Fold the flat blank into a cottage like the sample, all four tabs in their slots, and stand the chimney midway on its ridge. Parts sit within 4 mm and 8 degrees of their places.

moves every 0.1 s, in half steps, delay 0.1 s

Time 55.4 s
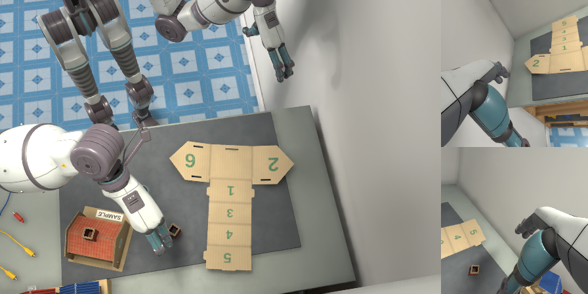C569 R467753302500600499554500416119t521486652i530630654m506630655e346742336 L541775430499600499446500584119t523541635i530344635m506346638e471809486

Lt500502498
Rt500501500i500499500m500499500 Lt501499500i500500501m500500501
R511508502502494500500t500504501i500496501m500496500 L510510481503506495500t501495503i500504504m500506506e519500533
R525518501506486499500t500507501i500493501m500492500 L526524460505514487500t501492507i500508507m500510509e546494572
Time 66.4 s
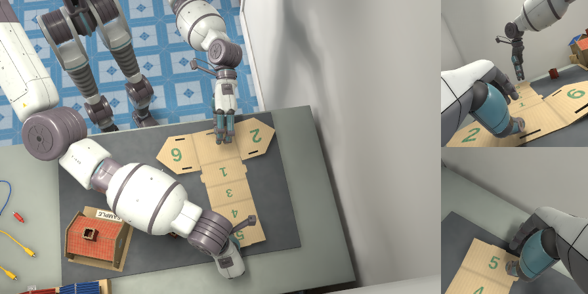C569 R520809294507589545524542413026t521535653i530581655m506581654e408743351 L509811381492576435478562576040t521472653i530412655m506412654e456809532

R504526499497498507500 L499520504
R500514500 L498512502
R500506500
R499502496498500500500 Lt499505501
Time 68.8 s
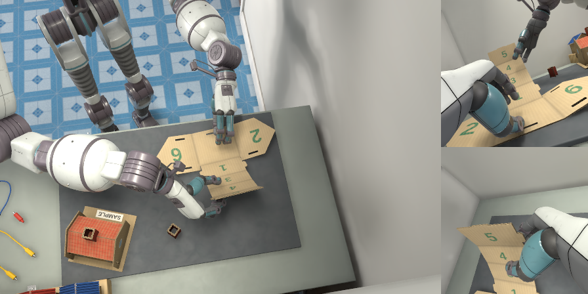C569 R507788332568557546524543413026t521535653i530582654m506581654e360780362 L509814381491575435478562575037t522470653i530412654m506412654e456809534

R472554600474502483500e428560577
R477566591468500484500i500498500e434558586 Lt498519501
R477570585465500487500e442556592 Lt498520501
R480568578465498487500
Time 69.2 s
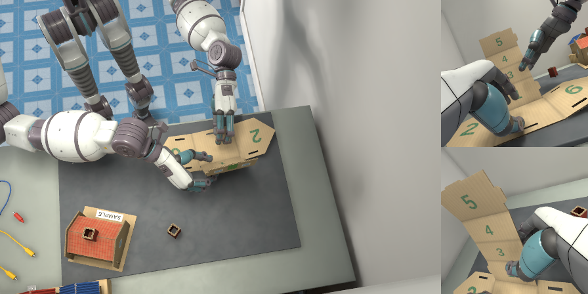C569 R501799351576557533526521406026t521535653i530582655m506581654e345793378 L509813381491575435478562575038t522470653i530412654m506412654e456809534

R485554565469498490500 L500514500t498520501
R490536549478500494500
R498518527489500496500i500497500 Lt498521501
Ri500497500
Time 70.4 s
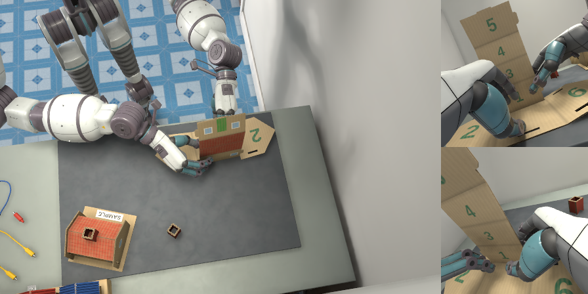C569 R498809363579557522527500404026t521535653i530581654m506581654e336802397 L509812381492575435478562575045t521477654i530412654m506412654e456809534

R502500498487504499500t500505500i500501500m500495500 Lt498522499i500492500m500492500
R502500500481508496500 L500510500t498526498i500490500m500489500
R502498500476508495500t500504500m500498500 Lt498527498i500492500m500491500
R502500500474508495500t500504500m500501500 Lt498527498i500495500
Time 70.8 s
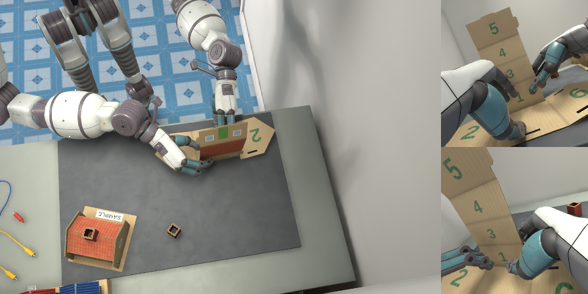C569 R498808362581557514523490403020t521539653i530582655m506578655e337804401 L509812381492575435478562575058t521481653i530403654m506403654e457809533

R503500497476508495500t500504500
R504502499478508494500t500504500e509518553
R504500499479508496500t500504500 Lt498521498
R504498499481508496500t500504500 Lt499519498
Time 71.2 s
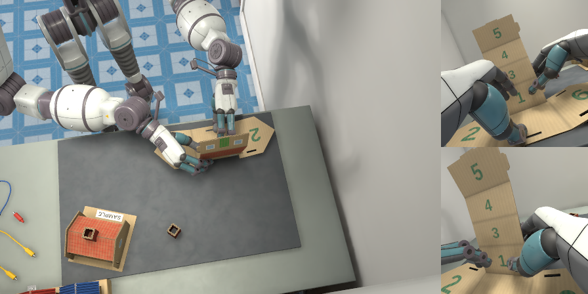C569 R498808361583556499518473405017t521544653i530583655m506579655e338808412 L509811381492575435478562575065t521485652i530400654m506400654e457809533

R502500498485506495500t500504500 Lt499517498
R502500498485506497500t500503500 Lt499516499
R502500498487506497500t500503500 Lt499514499
R502500500489504498500t500503500 Lt499512499
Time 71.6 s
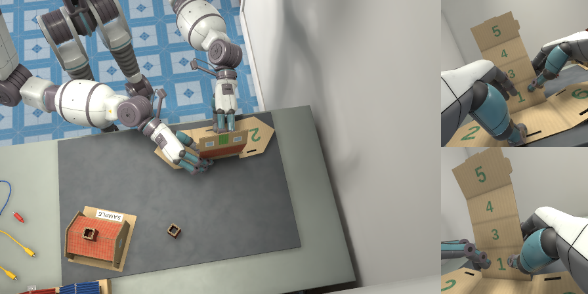C569 R498808360584554489513462409013t522548653i530582654m506579655e340811421 L509812381492576435478562575065t522485651i530400654m506400654e457809533

R502504500494502499500t501506498i500496499m500497499
R502506500t502518493i500488497m500493497 Lt499513499
R502506500t503529487i499481494m500489496 L498508500
R502506498t504532484i499480493m500490496 L502496502
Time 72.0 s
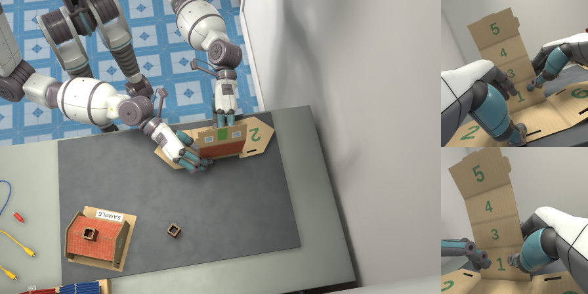C569 R498808361584552486511458410005t522551652i530579653m506574653e342812426 L509812381492576435478562575064t522485650i530400654m506400654e456809533

Rt503530485 L517468504
Ri500480493 L541446508498498500500t498509500
Rt502524488m501495498 L566446510496496501500t499497502e539496492
Rt501524488 L583460513495494503500t500490503e545494492
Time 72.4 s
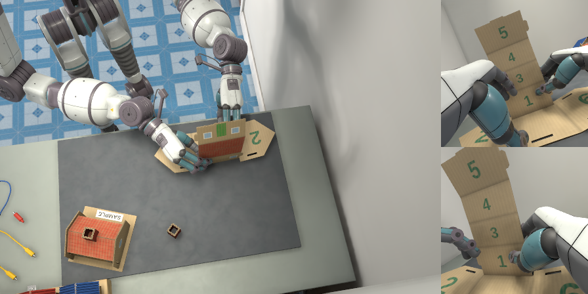C569 R499808360584552486511458410000t523556650i529577653m506570651e342812426 L515804382492575434477563574076t521497650i530400654m506400654e460809533

Rm501494497 L592468517495492503500t501489503e550490495
L596472516497492503500e550490495
L596482516497492503500t500496501e548488496
L594498517497492503500t500498500e542490497
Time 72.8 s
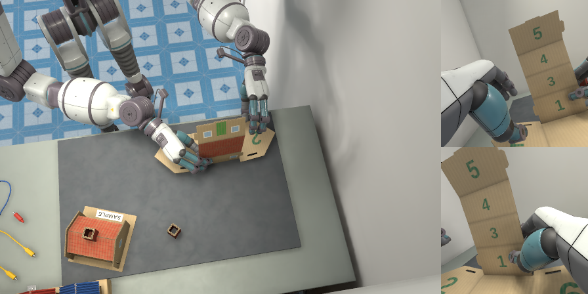C569 R499809360584552486511458410000t523556651i529577653m506570651e342812426 L537797386494572431471565571065t521485653i530400654m506400654e473806531

L594514517494492501500e536490496
L587528514496492501500e527494494
L572524511496492501500
L547520508498494500500
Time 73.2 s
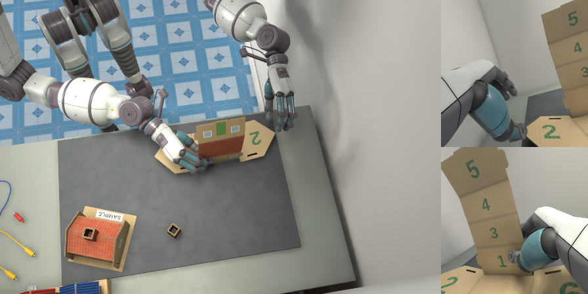C569 R499809360584552486511458410000t523556651i529577653m506570651e342812426 L554800388496570429467567567064t521484653i530400654m506400654e479805531

L522510506
hold
Rt500524489m500493497 L500502500
hold
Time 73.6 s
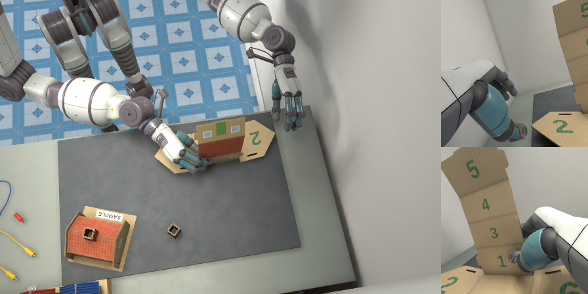C569 R499809360584552486511458410000t523556651i529577653m506570651e342812426 L558802389497569428466567566064t521484653i530400654m506400654e481804530

hold
hold
R500504502m501492496 L498504500
hold
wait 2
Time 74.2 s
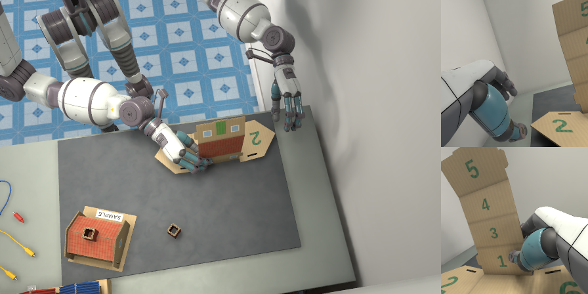C569 R499809360584552486511458410000t523556651i529577653m507570652e342812426 L558802389498569428466567566064t521484653i530400654m506400654e480804530

R500504500498500500500 L498520492500502500500
R500506502496500499500 L495538485500504500500
R500506502496500499500t499524488m500491495e498502511 L494544481498506500500
R498508502496500499500e498500509 L494538483
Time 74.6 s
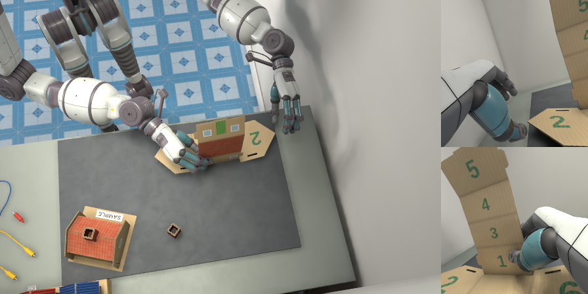C569 R499809360584552486511457410000t523556651i529577653m507570652e342812427 L557806388497569428467567566064t521484653i530400654m506400654e480805529

R500508502496500499500 L488524484500502500500
R498508502496500499500 L483508487
L479502488
R500508500t498523489 L479498488
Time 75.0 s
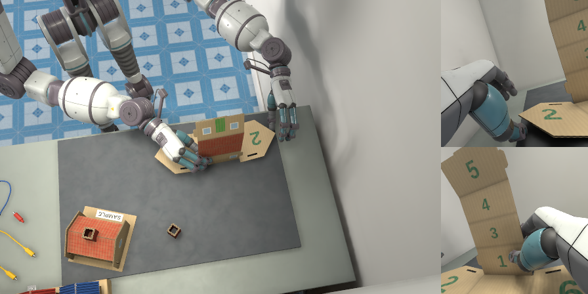C569 R498809361585550484511454412000t523556651i529577653m506570651e342812429 L555811384495569428468568566064t521484653i530400654m506400654e479806526

L479484488500502502500
L479470490501504504500
L473458489502508510500
L464452485501514516500
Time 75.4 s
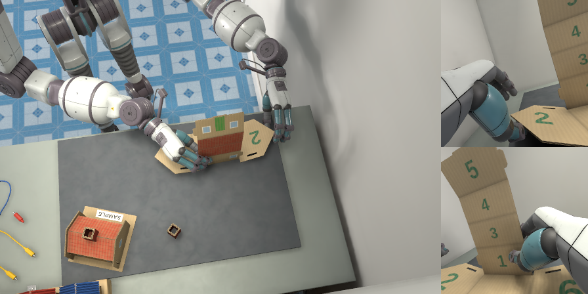C569 R498809361585550484511454412000t523557651i529577653m506570651e342812430 L550808382493569428468567567064t521484653i530400654m506400654e478806526

L462456473502518520500
L463470459502518520500e530496467
L468484446502516518500t502500500e522502450
Rt497522489m500490495 L474498438501512514500e515502448
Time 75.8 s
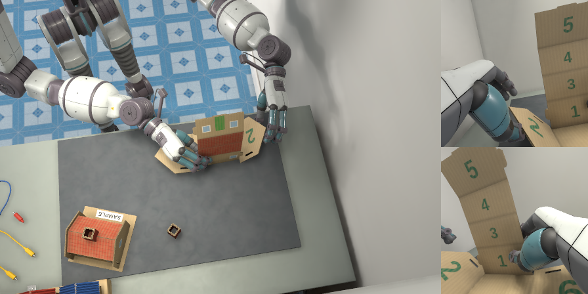C569 R498809361585550484510454412000t523557651i529577653m506570651e342812430 L541799377476568431468562572064t520485653i530400654m506400654e484804523

L482502445
L487504460t502499501
R500508502 L493506479
L499502494
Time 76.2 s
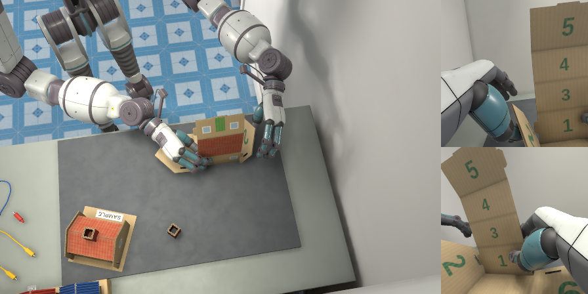C569 R498809361585550484510454412000t523557651i529577653m505570651e342812430 L537799366468567433469559574065t521485653i530400654m506400654e487805514

hold
Lt501499500
hold
Rt496521490m501490495
hold
L502498498t501499499
hold
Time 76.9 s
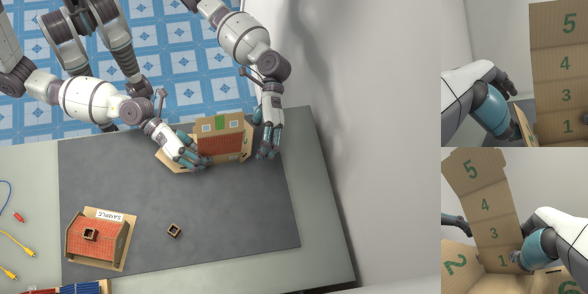C569 R498809361585550484510454412000t522556651i529577653m505570651e342812430 L536799366469567433469560574064t522485654i530400654m506400654e487805513

hold
hold
R502508498500500502500 L492496490500504500500
Rt495521490i501481493m501489494 L486492481500508500500
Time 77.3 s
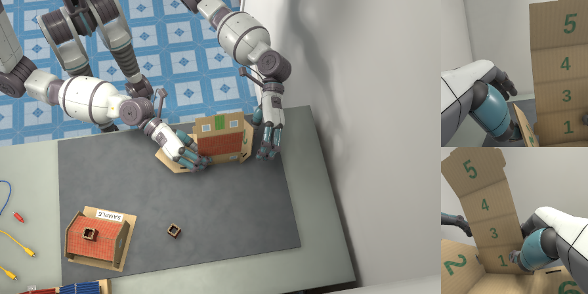C569 R498809361585550484510454412000t522556651i529577653m506570651e342812430 L536799365469567433469560574064t522484653i530400654m506400654e487805513

R502508498502500502500 L482492481
R502508498504500501500 L481494490
R502508498 L483496496
R502508498502500502500 L485498497
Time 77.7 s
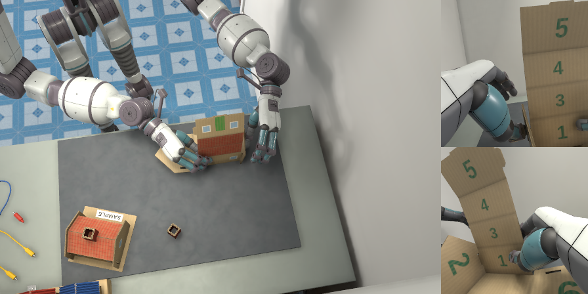C569 R498809361585550485511455411000t523556651i530577653m506570651e342812429 L532797363466567434472560575064t521484653i530400654m506400654e488804511

L489500496t501499501
L493502495500502502500
hold
Lt503500500
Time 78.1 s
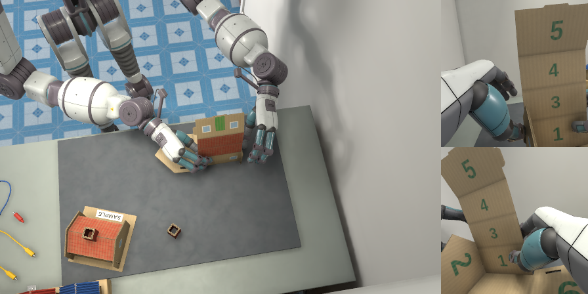C569 R498809361585551485511456411000t523556651i530577653m506570651e342812428 L531797362466567434472559575064t519484653i530400654m506400654e487805511

R502508500500500502500 L498502498t504500500
hold
Lt505500500
hold
Re491496469 Lt506501500
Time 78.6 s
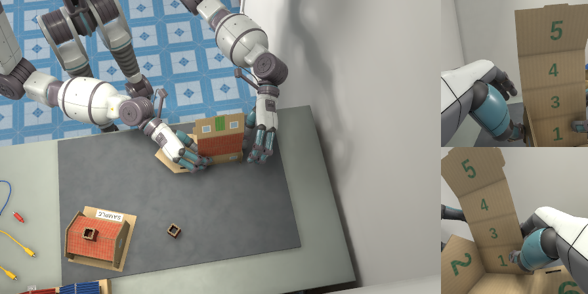C569 R498809361585551485511456411000t523556651i530577653m506570651e342812428 L530797362466567434472559575063t519484653i530400654m506400654e487805511

Re483488438
Re479482423
Re480476418 Lt506501501
R502510500t494521490i499482494m501488493e484474415
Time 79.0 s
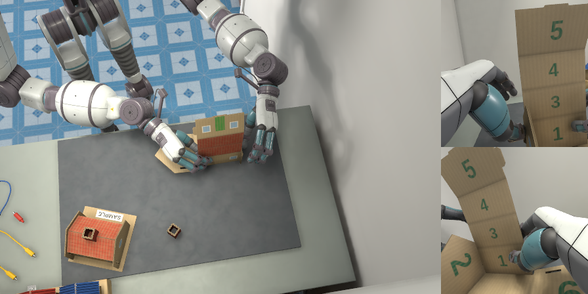C569 R498809361585551485510456411000t523556651i530576653m506570651e337809414 L531797362466567434472559575064t520484653i530400654m506400654e487805511

Re488470415 Lt507500501
Re490468416
R502510498e495464417
Re499462418 Lt507500500
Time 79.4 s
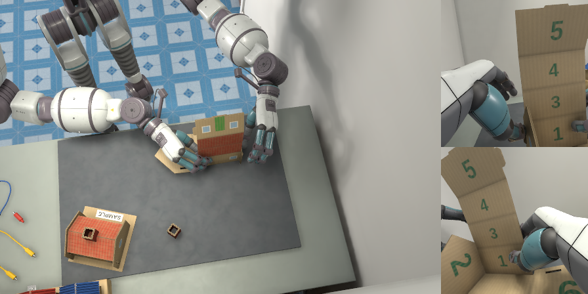C569 R498809361585550485510456411000t522556651i530576653m506570651e335804401 L531797362466567434472560575064t520484654i530400654m506400654e488805511

Re503458418
Re507456419 Lt507500500
Re510454422 L497502497
Re513454426 Lt507500500
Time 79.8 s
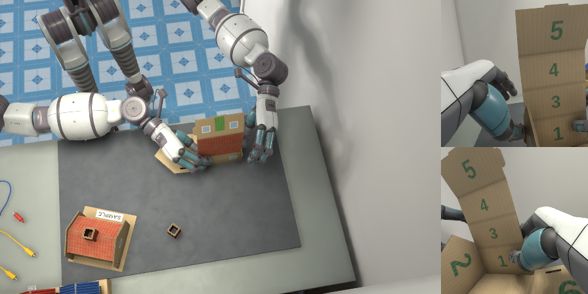C569 R498809361585550485510456411000t522556651i530576653m506570651e335796384 L531797362466567434472560575064t521484653i530400654m506400654e487805511

Re517452429
R502510498501500504500e520450432
Rt493520490e522452440 Lt507500500
hold
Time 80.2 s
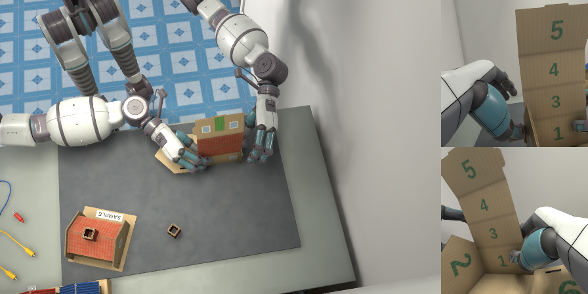C569 R498809361585550485510456411000t522556651i530576653m506570651e338786370 L531797362466567434472560576064t521484653i530400654m506400654e488805511

Lt507500500
hold
hold
R502512498 L498500498500498502500
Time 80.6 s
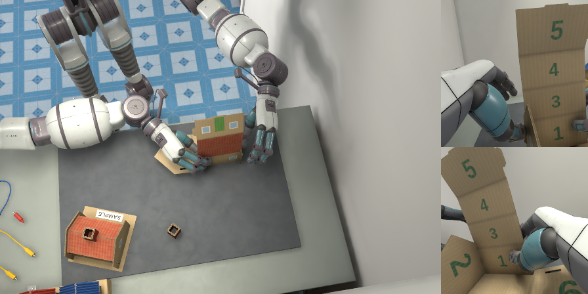C569 R498809361585551485511456411000t522556651i530576653m506570651e339782365 L531797362466567434472560575064t521485653i530400654m506400654e487805511

R500514492500494502500 L500498498500494502500t507500501
R501516484501490504500e491480479 L501496496500488502500
R500516471501484504500e487470470 L499496494498482502500
R501516465501480504500e483466469 L496500493498480500500t506499500
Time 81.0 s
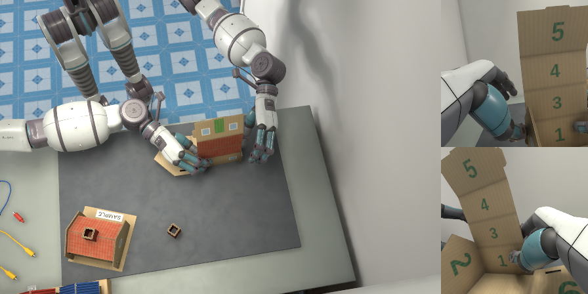C569 R498809359585551490515456411000t522556651i530576653m506570651e338780363 L531796362469567433468560574065t523486654i530400654m506400654e486805511

R500516461500478502500e482468471 L492502491500478500500t505498500
R502516461500480502500t503527486i500481493m500495499e484468475 L492502491500478502500
R500516463500480502500 L492502491500478502500t503499500
R502516463500478502500 L490502492500478500500e442516488
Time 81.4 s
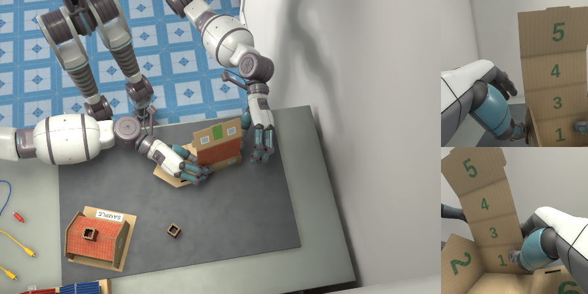C569 R498809353586551502529456415000t524557651i530576653m506570651e334773357 L530796361479567429457560568064t524484654i530400654m506400654e476809510

R503512465500478502500 L488502492500476500500t502499500e450514494
R503510467500478502500t500524488m501493497 L488502492500478500500t502500500e452512494
R504510472500482502500 L490500492500482500500t501501500e455510489
R503510477500486502500e495504507 L492502493500484500500t501501500e459508488
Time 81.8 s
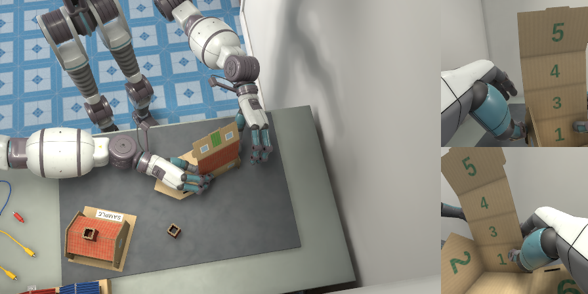C569 R499810347584552516542456420000t526558650i531577654m506571652e332768353 L529796360491567426448560561063t524483653i530400654m506400654e466811509

R501512487e495518515 Le472504492
R499516496e496520517 Lt501501500
L500502498t500501500
Rt498523488m500492496
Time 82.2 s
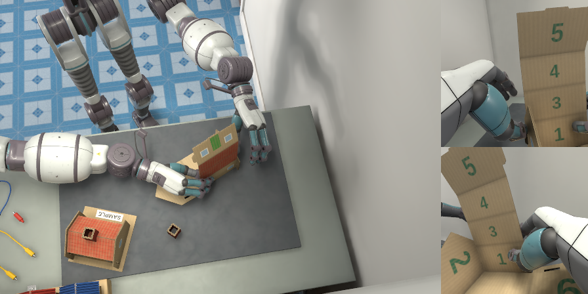C569 R499810345583552519545456422000t526559650i531578654m506571652e331770355 L528796360495567426445560558063t523483653i530400654m506400654e461812507

hold
Lt500501500
hold
Lt499502500
Rt497522489i498479492m501491496 L502502498
hold
Lt499500500
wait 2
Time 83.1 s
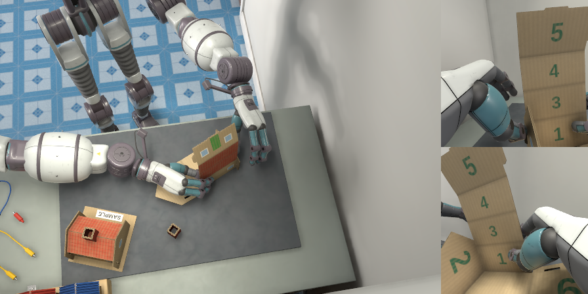C569 R499810345583552519545456422000t526559650i529577654m506571652e331770355 L528796359495567426444560558065t521485653i530400654m506400654e461812507

R500512500t498511495i500489497m500495498 L509492521t500496500i500503500m500503500e533492540
R500510500500500502500t500499500i500499500m500499500 L512482547500502500500t500493500i500507500m500507500e556484570
R502508498i500501500m500501500 L500468557505514497500t500490500i500510500m500510500e580472585
R501506496505500503500t499499500 L481458555511526494500t500489500i500511500m500511500e600460585
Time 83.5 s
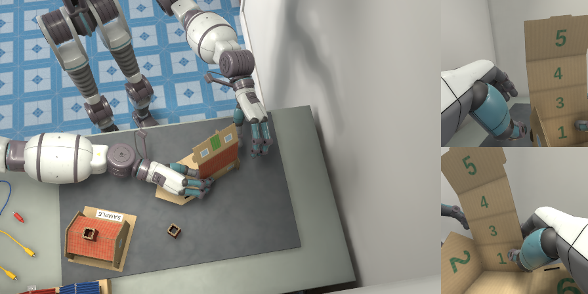C569 R499810345583552519546456423000t527558650i529579654m506572653e331770355 L529794366494568426445559559056t521480653i530404655m506404654e466811514

R501500494507498505500t499499500i500500499m500501500 L472450551514534489500t500490500i500511500m500511500e613448580
R501498494509498506500t499499500i500501500 L470456549514536489500t500492500i500505500m500505500e612440574
R500494492509498506500t498494500i500505500m500505500 L469452547514534489500t500497500i500504500m500504500e610434566
R500494492510498508500t496481502i500510501m500511501 L469452546514534489500t500501500i500501500m500499500e608430555
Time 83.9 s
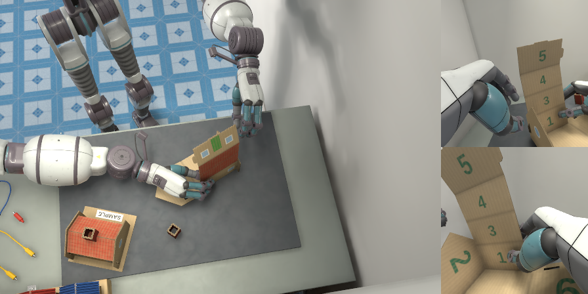C569 R499810343581554523548462421000t526556650i529580654m506573653e332766352 L523784377484575436466557575033t521469653i530416655m506415654e487801531

R498496492512498508500t496477502i500510500m500512501 L469456535514534491500t500496499i500505499m500503500e602430535
R496492491512498508500t497482502i500506500m500507501 L471456525514536491500t500499500i500501500m500501500e596432516
R480482482510498508500t498491501i501501500 L472454510514536489500t500496500i500502500
R459472472508498507500m500499501 L471456498514534489500t500500501i500498500
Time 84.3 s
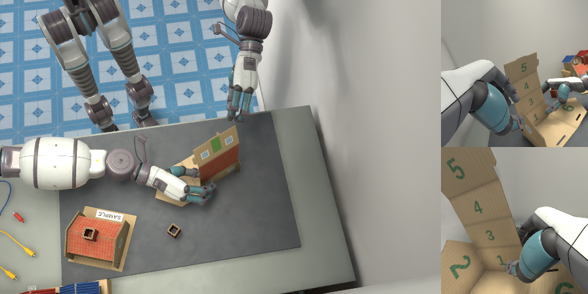C569 R498808342578556528551470419033t522534652i529590654m506585654e333758346 L516774384477582448490551585029t521467653i530418654m506417654e508788539

R443464463509498506500i500498500 L469458490514534491500
R441460464508496507500i500497500 L470458486514534491500t500501500i500498500
R457458472490482510500i500497500 L476462485512530491500
R476460483472466514500i500497500 L481468486510526492500
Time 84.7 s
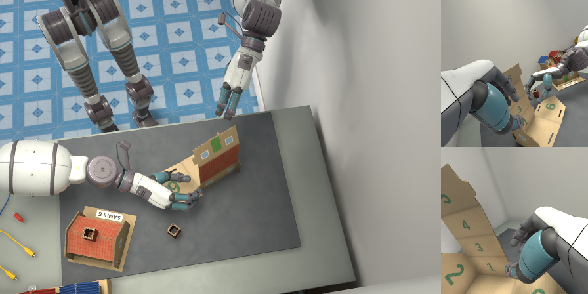C569 R487800335575558533554476419033t522532653i530588654m506584655e324745341 L510765383474589463515542590030t521467654i530417654m506417654e524776531

R487460486463460516500i500497500 L483472487509522494500
R485460489461458517500 L483472487509522494500
R484460491461456517500 L481472488510524492500
R483458489458452515500 L478470484510526492500
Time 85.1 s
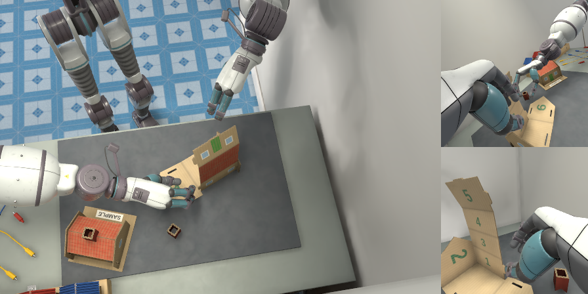C569 R483792333558574534576465446032t522532653i530584654m506584655e325723332 L506759381474593473532534588030t521467653i530417654m506417654e533770520

R483458489453442508500 L479468478512528491500
R488464492451432500500 L480468474512530491500
R493474495457426491500 L485470466514532489500
R497482497461424482500 L486474462514532489500
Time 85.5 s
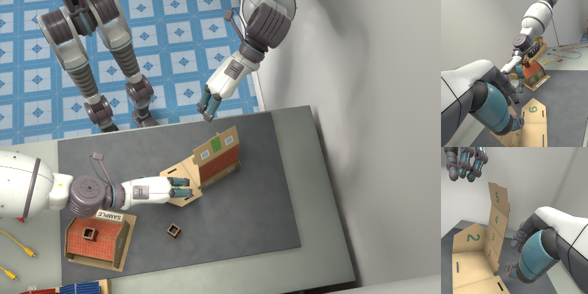C569 R479784331543586527590457496032t522532653i530584654m506584655e328708329 L501753377477596487553524582030t521467653i530417654m506417654e539764503

R497488497464424477500 L491476459514532489500
R500488498464424475500 L491476459514532489500
R504492501464426473500 L491476459514532489500
R507498503465426471500 L492480463512530489500
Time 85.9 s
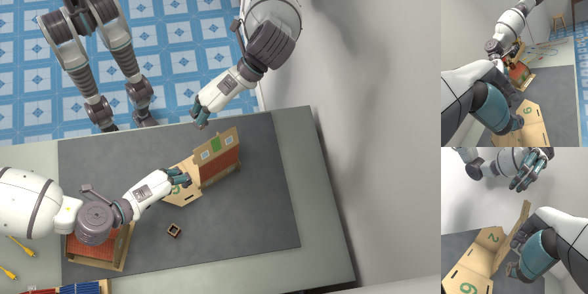C569 R478781330543587526568450554032t522532653i530584654m506584655e335718329 L499748369484599502572510568030t521468653i530417654m506417654e542757481

R509506504465426469500 L494486471509524492500
R511508504464428467500 L495488478507518494500
R513510503462430467500
R513512505464430465500
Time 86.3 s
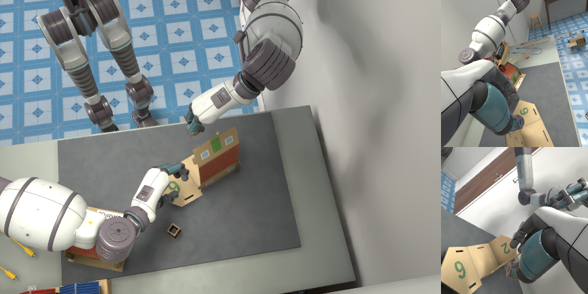C569 R480782331550582527518460590032t522532653i530584654m506584655e350723329 L498745363491599511583502556030t521468653i530417654m506417654e541750465

R516520509466434458500 L500502502
R519532510473440449500
R521546512482448436500
R523552513492458432500
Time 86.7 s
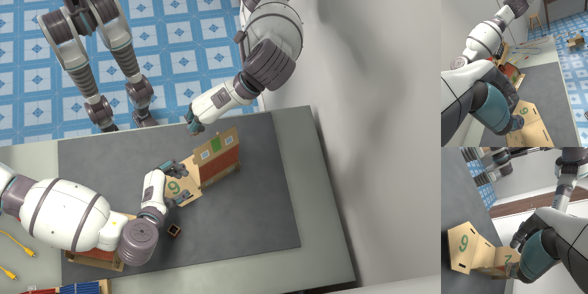C569 R484786333563570535465485592032t522532653i530584654m506584655e362726330 L499745364491599510583502556030t521468653i530417654m506417654e541750464

R521546514496468444500
R516530509496478462500
R509512506498490482500
R503506503499498494500
